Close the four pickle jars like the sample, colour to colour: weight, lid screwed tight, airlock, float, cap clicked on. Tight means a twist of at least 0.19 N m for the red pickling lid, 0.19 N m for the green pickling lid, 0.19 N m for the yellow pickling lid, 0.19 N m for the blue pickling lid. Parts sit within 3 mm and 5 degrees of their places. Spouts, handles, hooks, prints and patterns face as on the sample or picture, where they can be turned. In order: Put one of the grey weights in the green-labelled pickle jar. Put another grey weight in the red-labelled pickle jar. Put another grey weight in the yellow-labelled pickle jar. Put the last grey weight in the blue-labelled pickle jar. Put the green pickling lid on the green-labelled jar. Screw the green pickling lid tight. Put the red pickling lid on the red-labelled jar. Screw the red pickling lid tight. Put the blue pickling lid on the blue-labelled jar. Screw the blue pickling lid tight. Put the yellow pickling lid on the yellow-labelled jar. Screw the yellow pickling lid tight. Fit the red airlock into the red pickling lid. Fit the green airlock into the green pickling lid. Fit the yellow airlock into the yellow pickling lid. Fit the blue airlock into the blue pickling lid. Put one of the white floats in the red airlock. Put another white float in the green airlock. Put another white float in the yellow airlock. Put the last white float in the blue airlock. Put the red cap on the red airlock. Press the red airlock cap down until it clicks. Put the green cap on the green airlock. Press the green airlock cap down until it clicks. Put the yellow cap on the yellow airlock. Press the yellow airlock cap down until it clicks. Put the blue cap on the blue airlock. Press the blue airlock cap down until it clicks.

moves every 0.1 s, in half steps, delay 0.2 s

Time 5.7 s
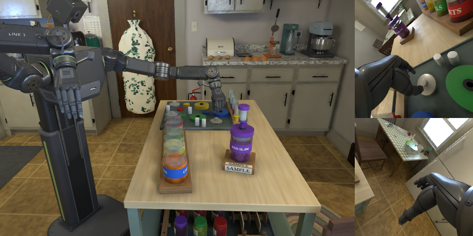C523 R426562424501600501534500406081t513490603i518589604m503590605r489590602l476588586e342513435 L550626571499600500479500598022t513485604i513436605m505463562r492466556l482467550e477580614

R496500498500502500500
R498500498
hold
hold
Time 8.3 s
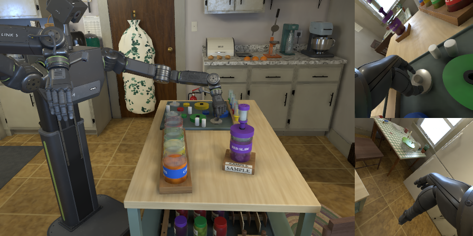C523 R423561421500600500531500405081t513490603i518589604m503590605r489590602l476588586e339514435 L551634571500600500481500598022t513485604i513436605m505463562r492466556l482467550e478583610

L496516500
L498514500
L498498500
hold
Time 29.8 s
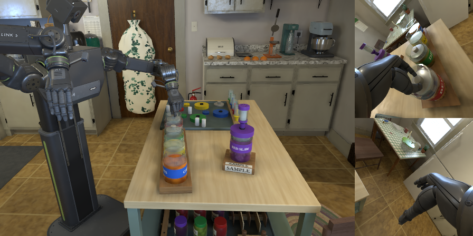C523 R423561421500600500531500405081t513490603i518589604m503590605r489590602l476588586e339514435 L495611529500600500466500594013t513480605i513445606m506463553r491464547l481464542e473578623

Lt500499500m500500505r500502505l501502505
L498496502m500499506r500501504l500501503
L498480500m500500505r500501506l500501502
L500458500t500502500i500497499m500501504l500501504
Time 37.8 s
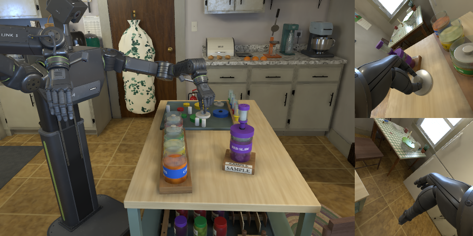C523 R423561421500600500531500405081t513490603i518589604m503590605r489590602l476588586e339514435 L526600511500600501464500593009t513477604i513449605m505462553r492465548l482466543e483576597

L405468378e510460414
L403470380e504466410
L401476382e500462408
L403496390e494472414
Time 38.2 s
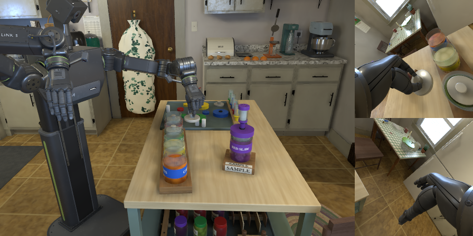C523 R423561421500600500531500405081t513490603i518589604m503590605r489590602l476588586e339514435 L511595489500600501464500593009t513477604i513449605m505462553r492465548l482466543e486569582

L414518404e490486420
L436536434
L463544463
L484536486
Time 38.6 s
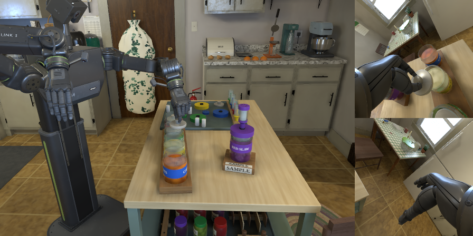C523 R423561421500600500531500405081t513490603i518589604m503590605r489590602l476588586e339514435 L497596474501600501464500593009t513477604i513449605m505462553r492465548l482466543e485566569

hold
hold
hold
hold
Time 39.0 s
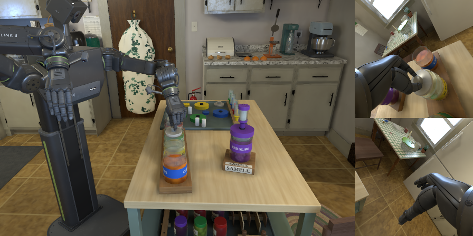C523 R423561421500600500531500405081t513490603i518589604m503590605r489590602l476588586e339514435 L495601472500600500464500593009t513477604i513449605m505462553r492465548l482466543e484568568

hold
L500504500
L502512498
L500522496
L500530498
L498534500
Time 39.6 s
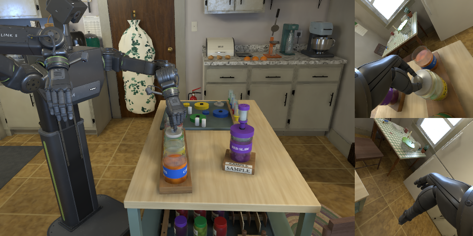C523 R423561421500600500531500405081t513490603i518589604m503590605r489590602l476588586e339514435 L495602471500600500464500593009t513477604i513449605m505462553r492465548l482466543e484569568

L500538502
L500536504
L498534504
L498524504
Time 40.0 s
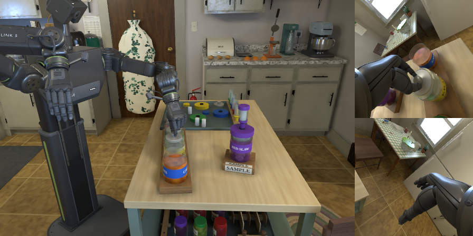C523 R423561421500600500531500405081t513490603i518589604m503590605r489590602l476588586e339514435 L495607470500600500464500593009t513477604i513449605m505462553r492465548l482466543e483571567

hold
hold
hold
hold
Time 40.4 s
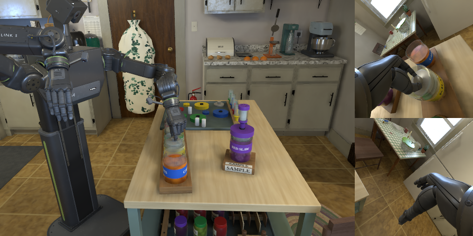C523 R423561421500600500531500405081t513490603i518589604m503590605r489590602l476588586e339514435 L495611471500600500464500593009t513477604i513449605m505462553r492465548l482466543e483574568

L500498502500502502500t502486496i502513496r500499500l500499500
L500498502500504502500t501495499i501504499
Lt500501500i500499500r500501500l500501500
Li500499500r500501500l500501500
Lt500502500i500499500
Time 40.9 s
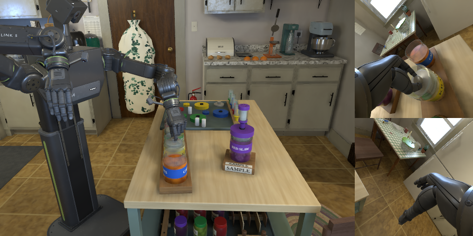C523 R423561421500600500531500405081t513490603i518589604m503590605r489590602l476588586e339514435 L495612471500600500464500593009t513477604i513448606m505462553r492465548l482466543e483574568

Lt500502500i500498500
Lt500503500i500497500
hold
Lt500501500i500496500m500501504r500500503l501500503
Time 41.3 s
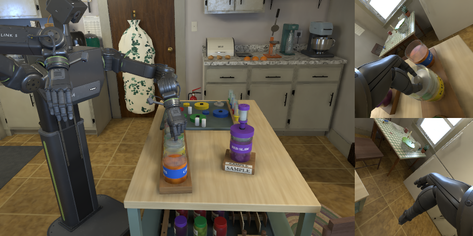C523 R423561421500600500531500405081t513490603i518589604m503590605r489590602l476588586e339514435 L496611471500600500465500594013t513480604i513446606m505462553r492466548l482467543e483574568

Lt500498500m500500505r500501503
L498494504t500498500m500500506r500500506l500499504
L498478504m500500505l500501504
L500458504t500502500i500498499m500500502
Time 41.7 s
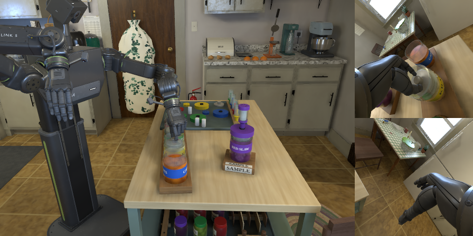C523 R423561421500600500531500405081t513490603i518589604m503590605r489590602l476588586e339514435 L496611471500600500465499594016t513481604i513442606m505463556r492466550l482467545e483574568

L504432514500492498500t500505500i500495499m500500502r500500502
L511416530500484498500m500500502l500500501e512454518
L524424565500474498500
L538448601500468500500m500500502
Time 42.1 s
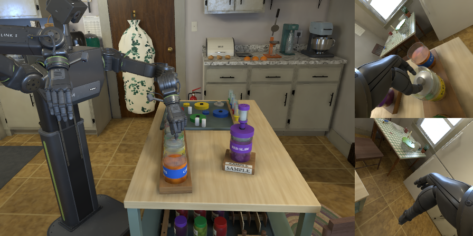C523 R423561421500600500531500405081t513490603i518589604m503590605r489590602l476588586e339514435 L496607471500600500465500594018t513482604i513440605m505463560r492466554l482468549e483572568

L549474631500464500500
L557492645500464500500
L558502651500464500500
L560506651500466500500
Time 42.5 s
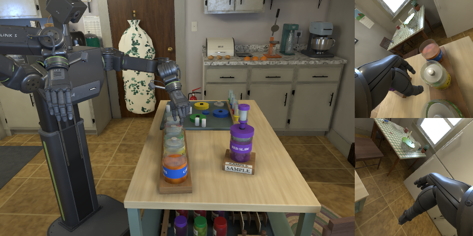C523 R423561421500600500531500405081t513490603i518589604m503590605r489590602l476588586e339514435 L501597483501600500451500587022t513485604i513436605m505463562r492466555l482467550e486567578

L558506651500466500500e483494624
L558506651502466500500e477488621
L558506651502464500500
L558506651502464502500
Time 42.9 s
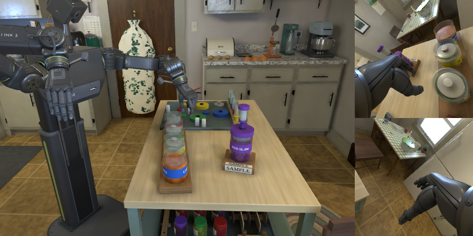C523 R423561421500600500531500405081t513490603i518589604m503590605r489590602l476588586e339514435 L510598505501600500436501577022t513485604i513436605m505463563r492466555l482467550e485567597

L560506651502464500500
L558506649500464500500
L558506649500466500500
L558506649502466500500
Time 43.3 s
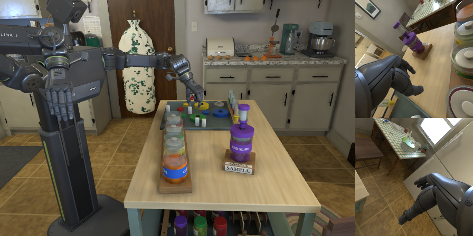C523 R423561421500600500531500405081t513490603i518589604m503590605r489590602l476588586e339514435 L519599527500600500423500564022t513485604i513436605m505463563r492466555l482467550e480565615

L558504649502466500500
L558504649502464500500
L558504649500464500500
L558504649500464498500
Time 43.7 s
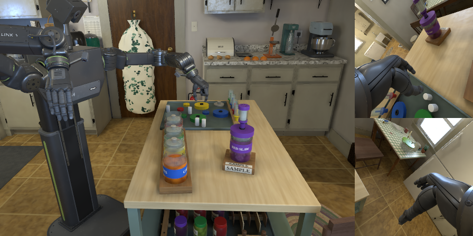C523 R423561421500600500531500405081t513490603i518589604m503590605r489590602l476588586e339514435 L529600550500600500413500549022t513485604i513436605m505463563r492466555l482467550e473563629

L558506649502464498500
L558506649502464498500
L558506649502466500500
L558504649502466500500
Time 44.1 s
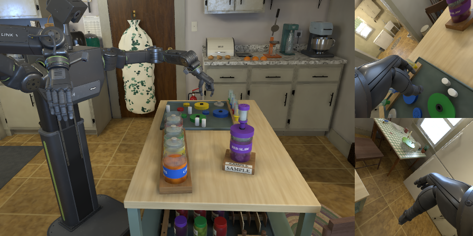C523 R423561421500600500531500405081t513490603i518589604m503590605r489590602l476588586e339514435 L538601572500600500405500532022t513485604i513436605m505463563r492466555l482467550e467560638

L556504649500466500500
L556504649500464498500
L556504649500464498500
L556504649502464498500
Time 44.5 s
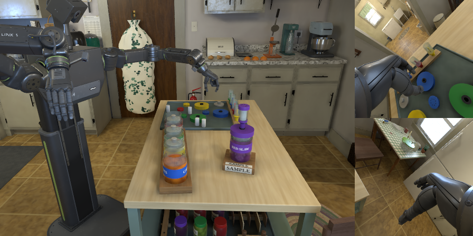C523 R423561421500600500531500405081t513490603i518589604m503590605r489590602l476588586e339514435 L548602595500600500401499514022t513485604i513436605m505463563r492466555l482467550e463558642

L558506649502464498500
L555512645502464498500
L549540629502462498500
L541572605502460500500e533524463
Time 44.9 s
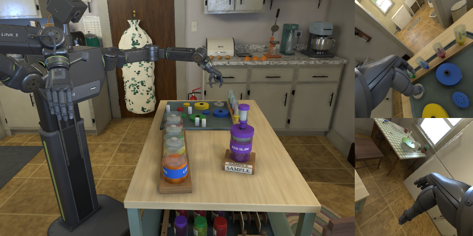C523 R423561421500600500531500405081t513490603i518589604m503590605r489590602l476588586e339514435 L557603617500600500400500495022t513485604i513436605m505463563r492466555l482467550e462558642

L526604567502460500500
L513618536502464498500
L504608512502474498500
L500588502502484498500
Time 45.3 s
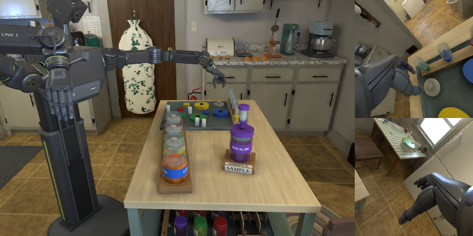C523 R423561421500600500531500405081t513490603i518589604m503590605r489590602l476588586e339514435 L565614636499600500404499473022t513485604i513436605m505463563r492466555l482467550e468563636

L498554500
hold
hold
L496502498
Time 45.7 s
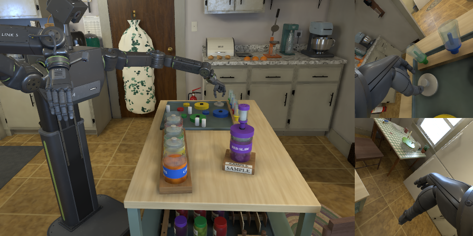C523 R423561421500600500531500405081t513490603i518589604m503590605r489590602l476588586e339514435 L565627637500600500407500464022t513485604i513436605m505463563r492466555l482467550e469566633

hold
hold
L496506496
L496514494
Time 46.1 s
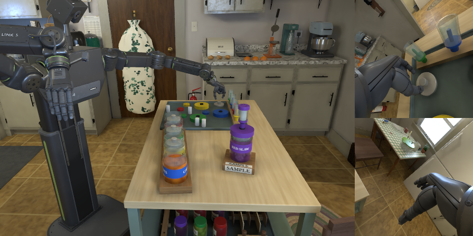C523 R423561421500600500531500405081t513490603i518589604m503590605r489590602l476588586e339514435 L565629637500600501407500464022t513485604i513436605m505463563r492466555l482467550e469567633

L496520494
L498524496t500497500i500501500
L498524498t500495500i500504500
L498524498t500495500
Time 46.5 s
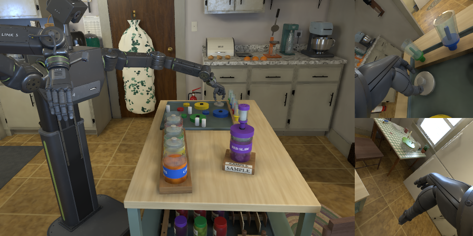C523 R423561421500600500531500405081t513490603i518589604m503590605r489590602l476588586e339514435 L565631636500600501407500464022t513485604i513436605m505463563r492466555l482467550e470567633

L496516500t500495500i500504500
Lt500496500i500503500
Lt500496500i500503500
Lt500496500i500503500
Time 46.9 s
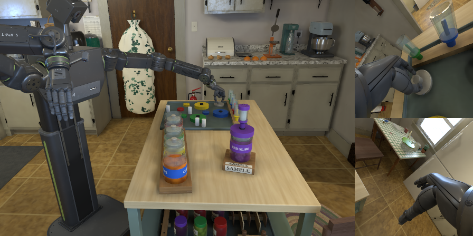C523 R423561421500600500531500405081t513490603i518589604m503590605r489590602l476588586e339514435 L565634636500600501407500464015t513479604i513440605m505463563r492466555l482467550e470569632

L498498498t500496500i500503500
Lt500496500i500503500
Lt499500500i500499500
L498498500t500494498i500505499m500500499
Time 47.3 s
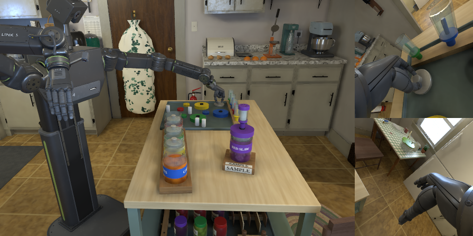C523 R423561421500600500531500405081t513490603i518589604m503590605r489590602l476588586e339514435 L565635636500600501407500464009t513475605i513443605m505463563r492466555l482467550e470569632

L496496498t501488496i501512497m500500497r500500498l501500498
L494486492t502483494i502517495
L489472478500502500500m500500497r500500497
L479458448500508500500t502484495i503517495m500500497l501500498
L468450417500514500500r500500498
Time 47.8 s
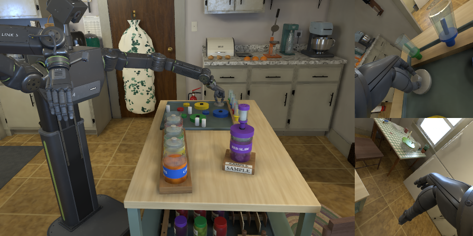C523 R423561421500600500531500405081t513490603i518589604m503590605r489590602l476588586e339514435 L565635636500600501407500464007t513473604i513444605m505463560r492466554l482467548e470569632

L459450389500520500500m500500497r500500498l500500498
L453450373500524500500r500500498l500500498
L451454365498526500500
L449456361498526500500t502483494m500500498r500500498l500500498
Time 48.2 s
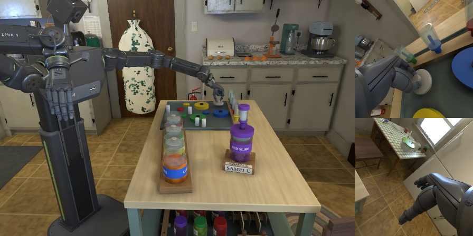C523 R423561421500600500531500405081t513490603i518589604m503590605r489590602l476588586e339514435 L561629626500600501405501469007t513473604i514445605m505463557r492466551l483467546e467565636

L449458359498524500500
L449458359498524500500
L449458357500524502500m500499498r499499499l500499499
L447458359500524502500e523498475
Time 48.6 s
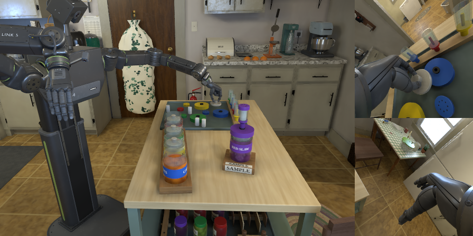C523 R423561421500600500531500405081t513490603i518589604m503590605r489590602l476588586e339514435 L554622605501600501402501482007t513473604i514445605m505463555r492467549l482467544e466563638

L447458359500524502500
L449458359498522500500
L449458359498522500500r500499499l500499499
L449458359498522500500
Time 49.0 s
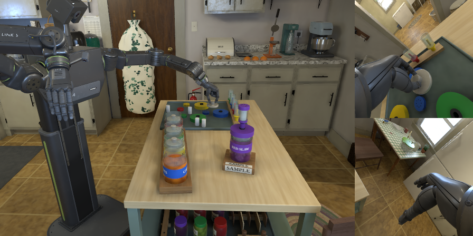C523 R423561421500600500531500405081t513490603i518589604m503590605r489590602l476588586e339514435 L546616584500600501400500494007t513473604i514445605m505462553r491466548l482466543e468563635

L449458359500524500500
L449458361500524500500
L449460361500524502500e542504427
L449458361498522502500e544484421
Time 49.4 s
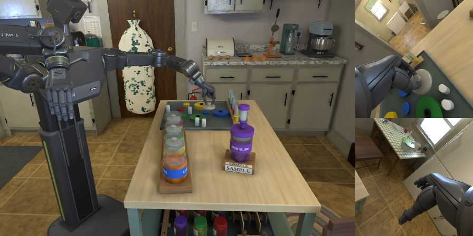C523 R423561421500600500531500405081t513490603i518589604m503590605r489590602l476588586e339514435 L539610563500600500400500505007t513473604i514445605m505462553r491465547l482465543e473565628

L449460359498522502500e544468415
L449458361500522500500e542452411
L449458361500524500500e540438405
Re500500500 L449458361500524500500e532430401
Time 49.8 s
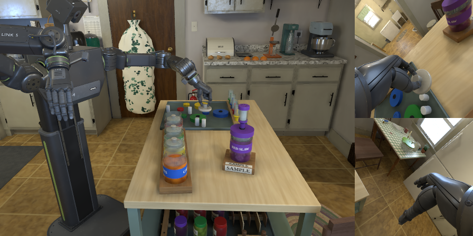C523 R423561421500600500531500405081t513490603i518589604m503590605r489590602l476588586e339514435 L530604539500600500402500519007t513473604i514445605m505462553r491465547l482465543e481562614

L449458363500524500500t503484494i501516494r500499499e526424395
L449458363500522500500e517418388
L451458363498522500500e509424386
L451458363498522500500e501430382
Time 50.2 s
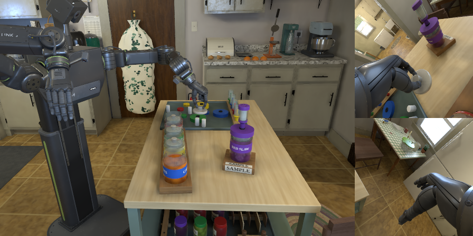C523 R423561421500600500531500405081t513490603i518589604m503590605r489590602l476588586e339514435 L524599520500600501404499530007t513473604i514445605m505462553r491465547l482465543e485554602

L451458363498522500500e493440382
L451458363498524498500e487454380
L449458363500524498500
L449458363498524500500
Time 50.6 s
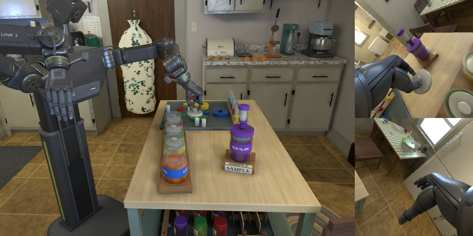C523 R423561421500600500531500405081t513490603i518589604m503590605r489590602l476588586e339513435 L516593499499600500409499540007t514473604i513445605m505462553r492464547l482465542e486543585

L449458363498522500500
L449462363498522500500
L449468363498524500500t500484495e453500373
L449480363498528500500e445508373
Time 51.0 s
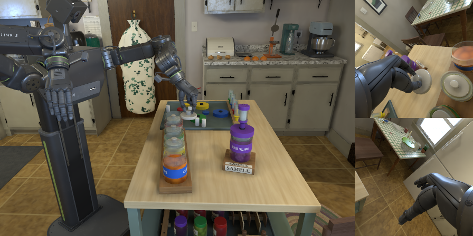C523 R423561421500600500531500405081t513490603i518589604m503590605r489590602l476588586e339514435 L509586478500600501414499551007t515473604i513445605m505462553r492464547l482465542e483539567

L451504365498530500500e439528375
L453532375498532498500e439552383
L464568401498530498500e448562407
L474592433498528498500e464574437
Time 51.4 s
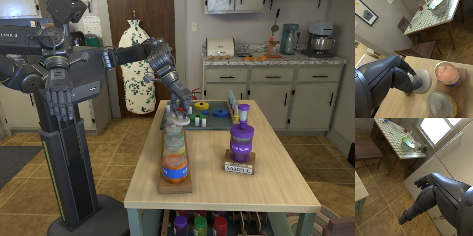C523 R423561421500600500531500405081t513490603i518589604m503590605r489590602l476588586e339514435 L501583457499600501422499563007t514474604i513445605m505462553r492464547l482465542e475539548

L485594462498520498500e479572464
L494578486e494566484
Re504492500 L496550498498506500500e498542492
hold
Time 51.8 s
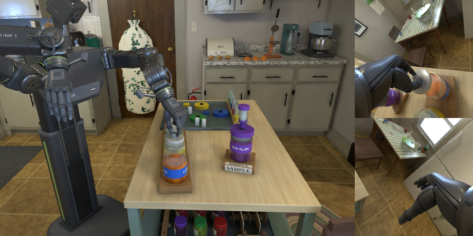C523 R423561421500600500531500405081t513490603i518589604m503590605r489590602l476588586e339514435 L496594443500600501432499573007t514474604i513445605m505462553r492464547l482465542e468549536

L498512504
hold
hold
hold
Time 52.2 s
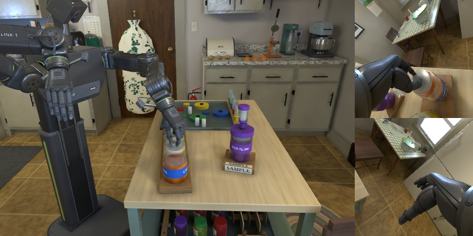C523 R423561421500600500531500405081t513490603i518589604m503590605r489590602l476588586e339513435 L496601442500600500434500575007t514474604i513445605m505462553r492464547l482465542e468554535

hold
Lt500483494
L500496506
hold
hold
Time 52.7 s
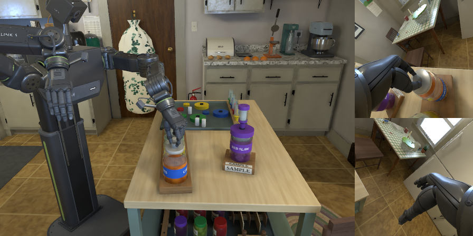C523 R423561421500600500531500405081t513490603i518589604m503590605r489590602l476588586e339513435 L496601442500600500434500575007t513474604i513445605m505462553r492464547l482465542e468554535

hold
L498504506
L496512506
L496522506
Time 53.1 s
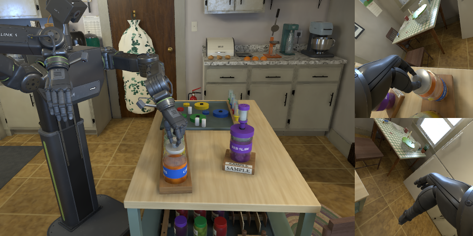C523 R423561421500600500531500405081t513490603i518589604m503590605r489590602l476588586e339513435 L496601442500600500434500575007t512474604i513445605m505462553r492464547l482465542e469554536

L496528506
L498534504
L498538504
L498538504
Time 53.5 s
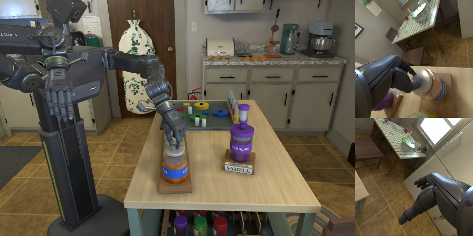C523 R423561421500600500531500405081t513490603i518589604m503590605r489590602l476588586e339513435 L495604443500600500434500575007t512474604i513445605m505462553r492464547l482465542e469556536

L498534504
L498524504
hold
hold
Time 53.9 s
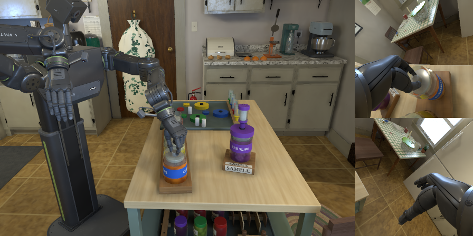C523 R423561421500600500531500405081t513490603i518589604m503590605r489590602l476588586e339513435 L495610443499600500434500575007t512474604i513445605m505462553r492464547l482465542e469559536

hold
hold
L498498504500502500500t501488496i502512496
L500498504500504500500t500496499i501504499
Lt500501500i500499500
